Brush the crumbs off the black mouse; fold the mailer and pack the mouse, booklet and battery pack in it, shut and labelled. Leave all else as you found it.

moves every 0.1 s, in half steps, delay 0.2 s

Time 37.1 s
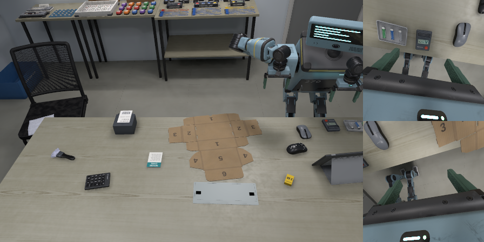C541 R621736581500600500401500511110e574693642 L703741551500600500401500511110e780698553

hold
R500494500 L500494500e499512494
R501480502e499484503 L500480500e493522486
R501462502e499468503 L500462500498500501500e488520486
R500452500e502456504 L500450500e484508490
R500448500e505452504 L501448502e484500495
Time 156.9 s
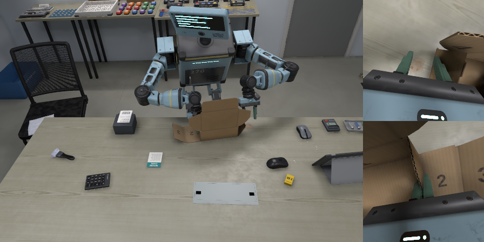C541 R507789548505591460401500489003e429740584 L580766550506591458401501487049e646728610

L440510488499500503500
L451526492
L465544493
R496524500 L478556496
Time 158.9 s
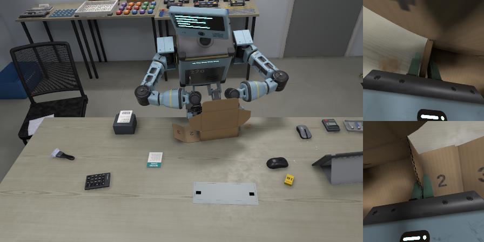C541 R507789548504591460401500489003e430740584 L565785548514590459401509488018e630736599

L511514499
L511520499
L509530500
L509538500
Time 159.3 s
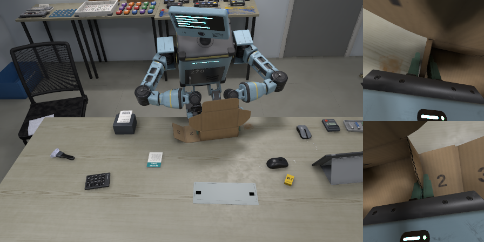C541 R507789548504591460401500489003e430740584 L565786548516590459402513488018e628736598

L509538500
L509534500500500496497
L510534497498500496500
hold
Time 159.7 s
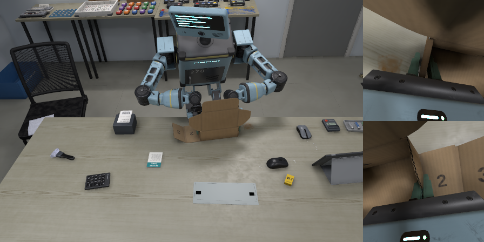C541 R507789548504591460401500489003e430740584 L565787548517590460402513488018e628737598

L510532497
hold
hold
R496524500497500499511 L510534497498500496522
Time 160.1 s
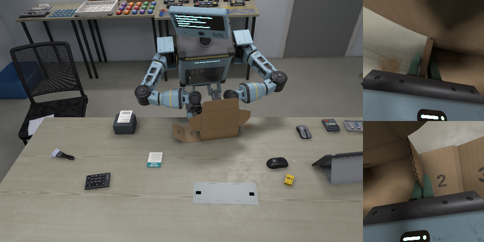C541 R507789548504591460401500489003e430740584 L565787548517590461402513488018e628737598

R496522500 L510536497
R496510500 L509536495496500497500
R496490497498498501500
R500458478496498500500
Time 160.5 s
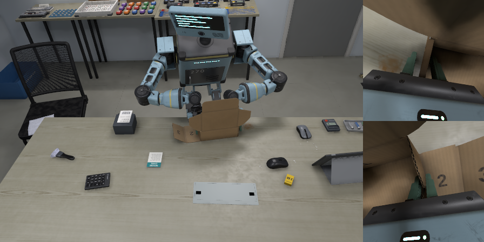C541 R507789548505591460401501489013e430740584 L565787548518591462402514487037e628737598

R500424457
R499408462501500502500
R490406476508500503500
R460426484513500503500
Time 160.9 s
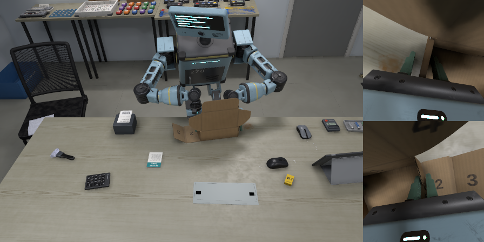C541 R507778543505591459401500489014e429735583 L565788548517591462402513487039e628737598

R429454485514500502500
R408478482514500502500
R400494482514500502500
R399510482514500502500
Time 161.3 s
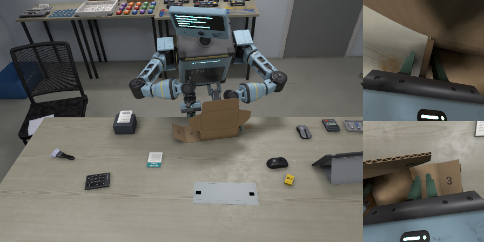C541 R496763541504594467401500488014e425726583 L565788548517591462402513487039e628737598

R400522482513500503500
R403534482511500503500
R412544482508500503500
R437568487507500501500
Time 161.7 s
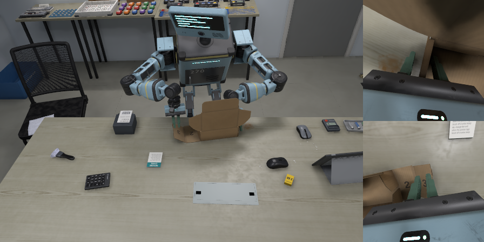C541 R474765538503597476401500488014e411725592 L565788548517591462402513487039e628737598

R466590491
R488596495
R505586497
R530554501
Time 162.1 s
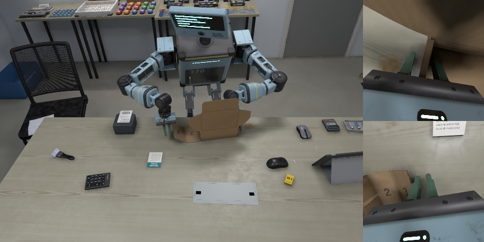C541 R462780537503598479401500488014e404730598 L565788548517591462402513487039e628737598

R547520503
R537502501
hold
hold
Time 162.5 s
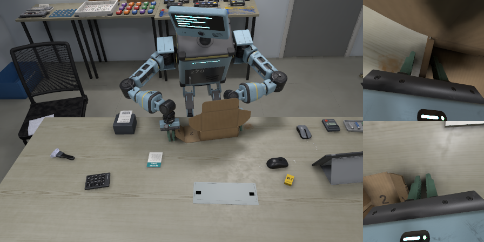C541 R468789537503598479401500488013e407735597 L565788548517591462402513487039e628737598

hold
R503502496
L507536496
R503504494
R505506493
hold
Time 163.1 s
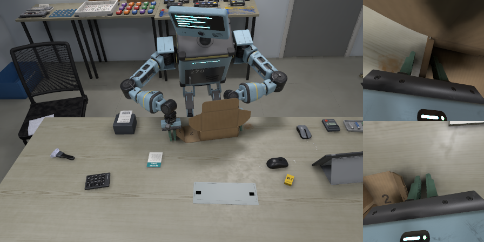C541 R469789538503598479401500488013e408735596 L565788548517591462402513487039e628737598

hold
hold
R501502497500500500537
hold
hold
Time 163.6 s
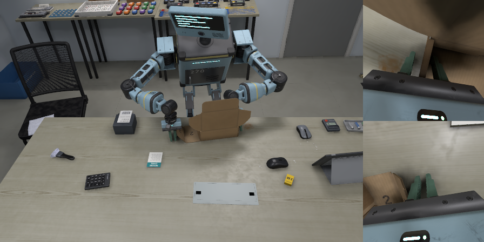C541 R469790537503598479401500488013e408736596 L565788548517591462402513488039e628737598

hold
hold
R501504497501500502500
R510502497496500500500
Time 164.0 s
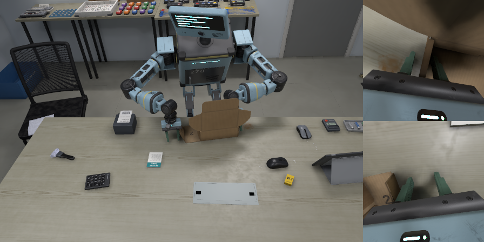C541 R469789537503598479401501488050e408736596 L565788548517591462402513488039e628737598

R527498500484500499500e498498501
R535496502474500498500
R535492502469500496500
R529486503476500497500
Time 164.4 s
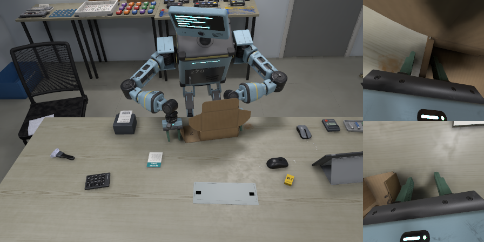C541 R472789537503596474401500488050e408736596 L565788548517591462402513488039e628737598

R521474501487500497500
R517464498
R517456498
R522454500
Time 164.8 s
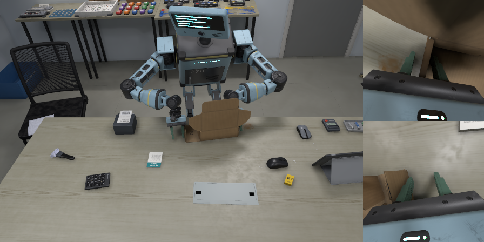C541 R477786538505591458401500489050e407736597 L565788548517591462402513488039e628737598

R530454501
R537456501
R544458502
R548462502
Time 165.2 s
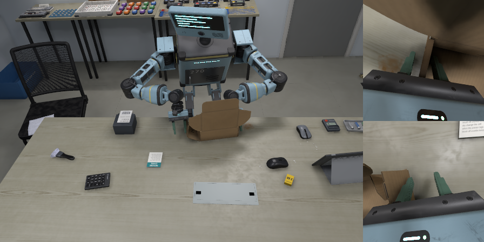C541 R481776539505590458401500489050e410733594 L565788548517591462402513488039e628737598

R553466502
R558474504
R561482505
R563496504
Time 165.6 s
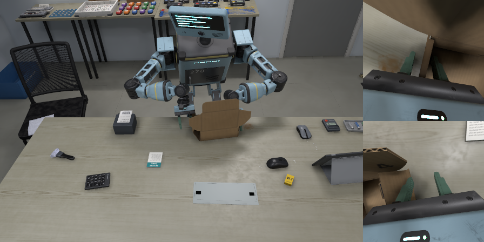C541 R491767540505590458401500489050e417730588 L565788548517591462402513488039e628737598

R561510505
R549526504
R535542502
R522556500
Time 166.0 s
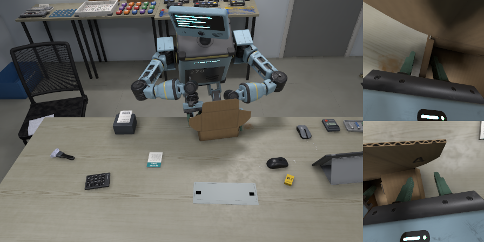C541 R504765541505590458401500489050e428729582 L565788548517591462402513488039e628737598

R508566498
R501568497
R495560496
R495544496
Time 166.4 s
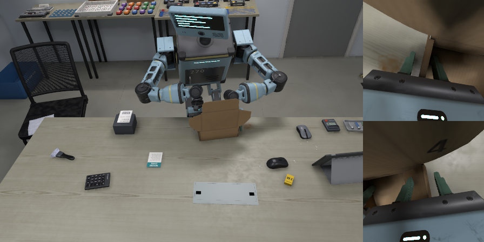C541 R509775542505590457401500488051e432734582 L565788548517591462402513488040e628737598

R498522496
hold
hold
R495510496499500507465
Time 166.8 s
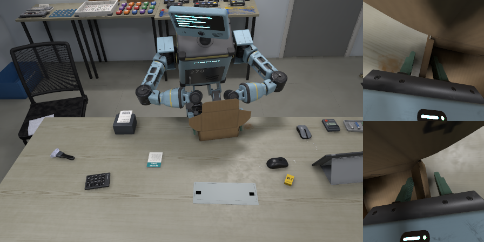C541 R509783542506590458401501488051e432738583 L565788548517591462402513488040e628737598

R494516497500500513500
R493520495499502516500
R490516494499502516500
R488514495498500514500
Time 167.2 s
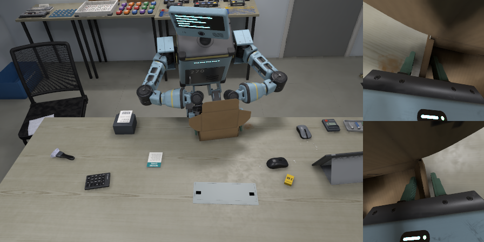C541 R509785542501590457401496488028e433738582 L565788548517591462402513488040e628737598

R493516495500500513500
hold
R495516496
R497522495
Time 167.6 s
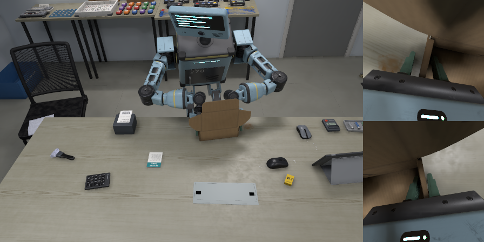C541 R508786542494590456401488489019e436738581 L565788548517591462402513488040e628737598

R498530496
R498536496
R498542496
R498542496
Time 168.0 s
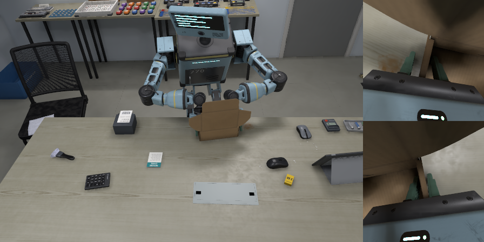C541 R507787542494590456401488489019e436738581 L565788548517591462402513488040e628737598

hold
R499538494497498504507
R499536494496498505506
hold
hold
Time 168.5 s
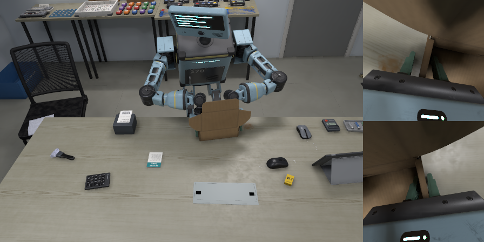C541 R507788542493591458401488489019e437739581 L565788548517591462402513488040e628737598

hold
R499538494496498502521
R499540494
R499540494
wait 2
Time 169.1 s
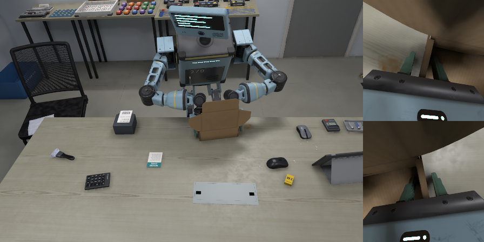C541 R508788542494591459401488488040e437739581 L565788548517591462402513488040e628737598

hold
R498538492
hold
R498538492493502504500
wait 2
R498524492493502504460
R495510491
R495502491
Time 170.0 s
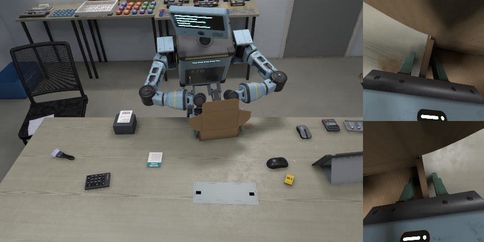C541 R508788542494591459402488488040e437739581 L565788548517591462402513488040e628737598

R495498491
R498498492
R496500493
hold
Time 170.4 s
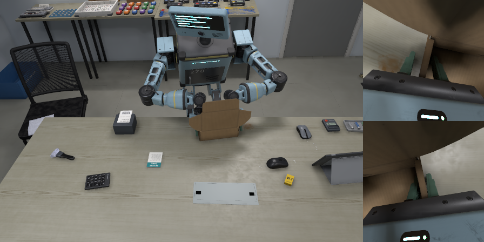C541 R507787542494591459401488489015e436738581 L565788548517591462402513488040e628737598

hold
hold
R494504492493500508508
hold
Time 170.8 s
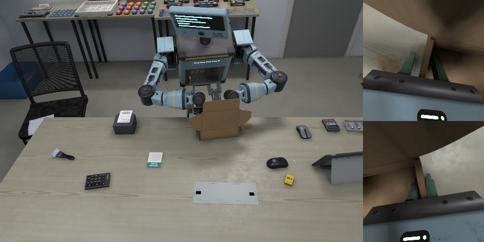C541 R507786542495591459401490488013e436738581 L565788548516591462402512488040e628737598

R495510494
R496516493496502505508
R496522493
R496530493
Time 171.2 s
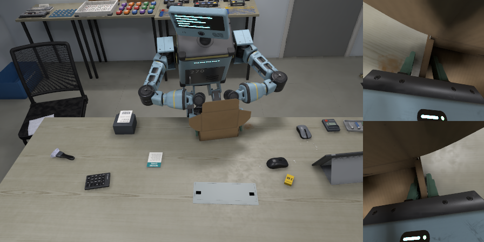C541 R507787542495591458401489488016e436738581 L565788548517591462402513488039e628737598

R495538494
R497540495498500505508
R495540496
hold
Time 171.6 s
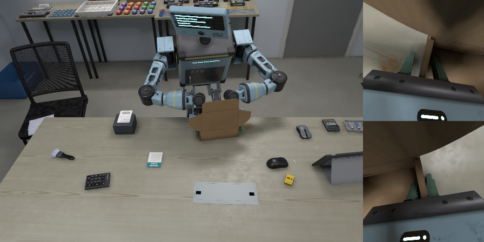C541 R507788542494590457401489489017e436738581 L565788548517591462402513488040e628737598

hold
hold
hold
R498538492494500505523
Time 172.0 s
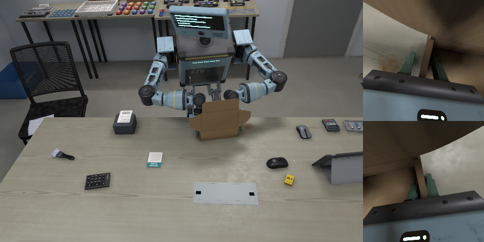C541 R507788542494591459401488488017e436739581 L565788548517591462402513488040e628737598

hold
hold
R501532493496502500500 L507530496495500498500
R503496494496502493500 L504492495494500505500
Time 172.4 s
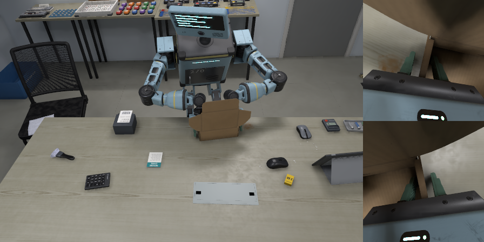C541 R507788542493591458402487488038e436738581 L565788548517591462402513488040e628737598

R508452494497500486500 L503450494493500513500
R506408495496500484500 L501408493489500514500
R502390504498500488500 L499390503494500514500
R491402514507500492500 L503402514505500511500
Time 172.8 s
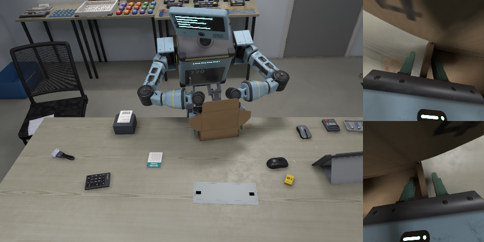C541 R508782541499591459401494488040e435737581 L565781547511591461401507487040e630735599

R484414522519500497500 L511414526518500509500
R474424532530500501500 L517424538528500506500
R470434538531500504500e488440499 L518434544531500504500e510456502
R480460526522500504500e491452500 L511460530521500502500e504468500
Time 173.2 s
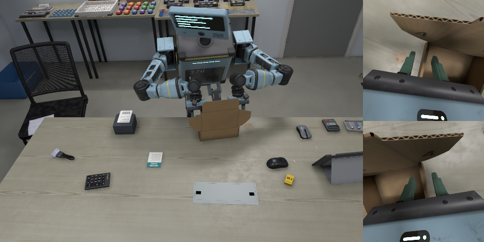C541 R506761545504594467401500488040e431727580 L566760552504594467401500487040e634726599

R491486509 Le503484501
hold
hold
hold
